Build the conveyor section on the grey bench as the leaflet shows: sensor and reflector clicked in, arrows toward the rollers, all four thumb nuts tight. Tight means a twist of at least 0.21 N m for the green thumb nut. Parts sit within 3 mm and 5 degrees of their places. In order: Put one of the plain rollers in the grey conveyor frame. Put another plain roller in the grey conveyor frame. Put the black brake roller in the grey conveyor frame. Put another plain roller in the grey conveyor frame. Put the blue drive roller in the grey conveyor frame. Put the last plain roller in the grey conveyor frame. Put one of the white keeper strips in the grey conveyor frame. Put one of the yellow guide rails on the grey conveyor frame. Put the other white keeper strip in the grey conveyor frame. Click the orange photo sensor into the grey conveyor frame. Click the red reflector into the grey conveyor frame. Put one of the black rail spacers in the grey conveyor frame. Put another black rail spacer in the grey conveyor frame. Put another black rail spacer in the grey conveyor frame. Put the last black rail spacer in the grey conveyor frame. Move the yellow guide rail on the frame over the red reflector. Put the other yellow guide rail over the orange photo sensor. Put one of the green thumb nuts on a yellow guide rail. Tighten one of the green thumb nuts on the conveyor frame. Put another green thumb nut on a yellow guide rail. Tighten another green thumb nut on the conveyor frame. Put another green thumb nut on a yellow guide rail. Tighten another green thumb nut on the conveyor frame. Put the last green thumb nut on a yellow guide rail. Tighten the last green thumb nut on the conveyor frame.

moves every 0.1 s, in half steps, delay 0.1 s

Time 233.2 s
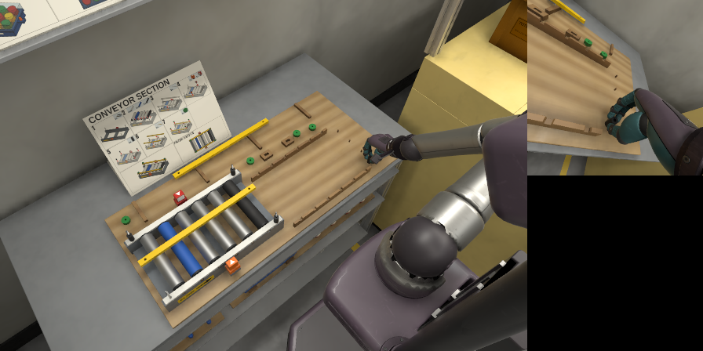C556 R590770449497600506460494591007t515537624i524558625m506558624r490541558l478541552e641652379

R441408451500478500500
R418416434500474500500
R401430419500470500500r499501499
R391442412500468500500
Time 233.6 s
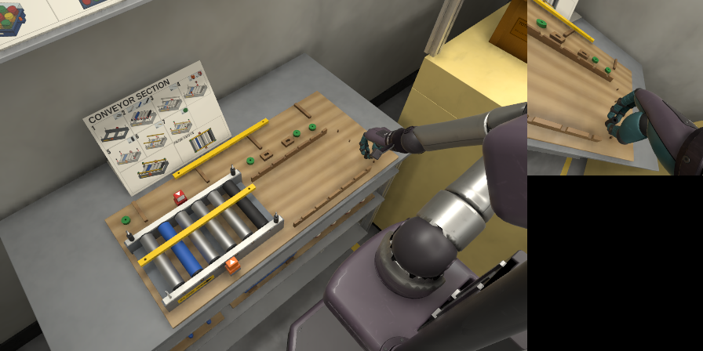C556 R583757443497600506451494587007t515537624i524558625m506558624r490542557l478542551e637639376

R386452408500470500500
R385458405500472500500e467462505
R383464405500474500500
R383470405500476500500
